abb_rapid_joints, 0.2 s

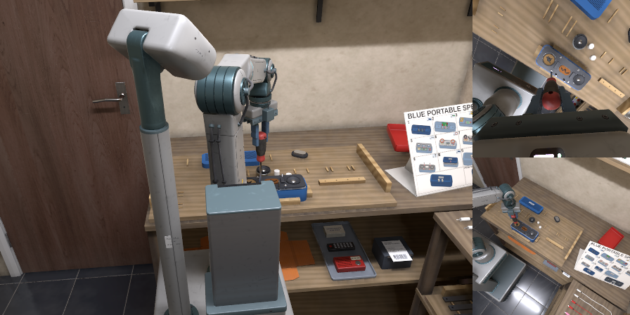R joints 31 -9 10 116 1 75 121, 358 -112 259, -2 -1 -100, 61 -79 -1, 31. Torso joints 412. Base. Camera -734 58 820, 87 -7 -49, -10 -99 -2
MoveAbsJ [31.1,-9.5,9.7,115.5,0.7,74.8,120.8], vmax, fine, tool0;
g_MoveTo 30.9;
Set_torso [412.1];
Set_base [0.0,0.0,0.0];

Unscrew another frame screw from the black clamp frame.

MoveAbsJ [27.9,-9.9,7.1,116.4,0.0,73.9,94.9], vmax, fine, tool0;
g_MoveTo 0.0;
